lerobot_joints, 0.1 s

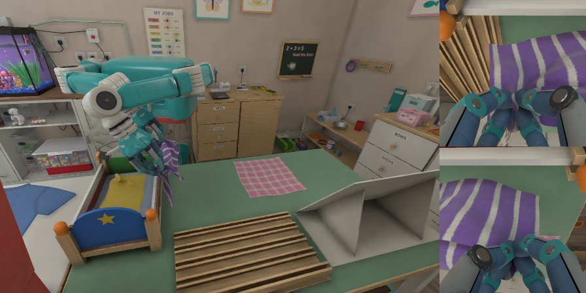R joints 100 2 -70 52 -73 68 92, 449 194 208, -9 48 -87, -89 36 28, 0, tips 0 -3 123, 7 0 122, 0 11 123, -11 0 119. L joints 97 29 -84 43 -99 107 -86, 603 257 211, -8 47 -88, -44 -80 -39, 7, tips 0 12 121, 8 0 123, 0 -9 123, -8 0 123. Torso joints 390. Base. Camera 1023 486 546, -86 -12 -50, -15 99 3
{"right_j1.pos": 100.5, "right_j2.pos": 2.1, "right_j3.pos": -70.1, "right_j4.pos": 51.9, "right_j5.pos": -73.4, "right_j6.pos": 68.5, "right_j7.pos": 92.4, "right_grip.pos": 0, "right_thumb_x.pos": 0.0, "right_thumb_y.pos": -2.6, "right_thumb_z.pos": 123.3, "right_index_x.pos": 6.6, "right_index_y.pos": 0.0, "right_index_z.pos": 121.8, "right_middle_x.pos": 0.0, "right_middle_y.pos": 10.6, "right_middle_z.pos": 122.9, "right_ring_x.pos": -11.0, "right_ring_y.pos": 0.0, "right_ring_z.pos": 119.1, "left_j1.pos": 96.8, "left_j2.pos": 29.4, "left_j3.pos": -84.4, "left_j4.pos": 42.9, "left_j5.pos": -98.6, "left_j6.pos": 106.9, "left_j7.pos": -85.8, "left_grip.pos": 6, "left_thumb_x.pos": 0.0, "left_thumb_y.pos": 12.0, "left_thumb_z.pos": 121.2, "left_index_x.pos": 7.6, "left_index_y.pos": 0.0, "left_index_z.pos": 123.2, "left_middle_x.pos": 0.0, "left_middle_y.pos": -8.8, "left_middle_z.pos": 122.8, "left_ring_x.pos": -7.6, "left_ring_y.pos": 0.0, "left_ring_z.pos": 123.4, "t1.pos": 389.6, "forward.pos": 0.0, "left.pos": 0.0, "turn_left.pos": 0.0}

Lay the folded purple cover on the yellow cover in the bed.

{"right_j1.pos": 100.7, "right_j2.pos": 2.5, "right_j3.pos": -71.7, "right_j4.pos": 53.2, "right_j5.pos": -74.6, "right_j6.pos": 68.6, "right_j7.pos": 93.4, "right_grip.pos": 0, "right_thumb_x.pos": 0.0, "right_thumb_y.pos": 17.3, "right_thumb_z.pos": 108.5, "right_index_x.pos": -18.4, "right_index_y.pos": 0.0, "right_index_z.pos": 102.2, "right_middle_x.pos": 0.0, "right_middle_y.pos": -17.3, "right_middle_z.pos": 102.5, "right_ring_x.pos": 6.3, "right_ring_y.pos": 0.0, "right_ring_z.pos": 107.7, "left_j1.pos": 96.1, "left_j2.pos": 30.2, "left_j3.pos": -83.5, "left_j4.pos": 45.3, "left_j5.pos": -98.3, "left_j6.pos": 105.1, "left_j7.pos": -84.1, "left_grip.pos": 0, "left_thumb_x.pos": 0.0, "left_thumb_y.pos": -3.7, "left_thumb_z.pos": 111.6, "left_index_x.pos": -19.7, "left_index_y.pos": 0.0, "left_index_z.pos": 101.6, "left_middle_x.pos": 0.0, "left_middle_y.pos": 18.6, "left_middle_z.pos": 102.2, "left_ring_x.pos": 21.3, "left_ring_y.pos": 0.0, "left_ring_z.pos": 100.5, "t1.pos": 389.6, "forward.pos": -0.1, "left.pos": 0.0, "turn_left.pos": 0.0}
